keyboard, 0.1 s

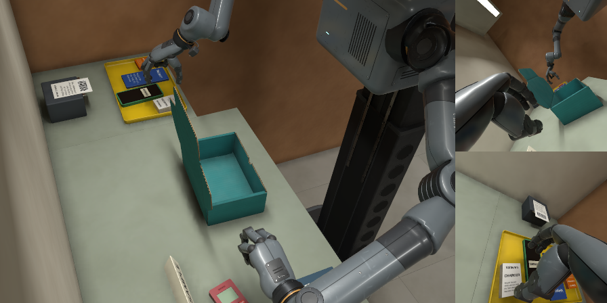R -152 858 1175, 0 100 0, -100 0 5, 74, tips 17 2 123, 28 91 124, 6 92 124, -13 40 67. L 98 823 545, -34 71 62, 34 71 -62, 30, tips 17 -24 124, 26 -70 125, 6 -70 125, -13 -40 67. Base. Camera 979, 4 70 71, 100 -5 0

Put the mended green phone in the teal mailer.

R> a6 f2 w3 e4 z2 thumb 1 -1 0 index 0 1 0
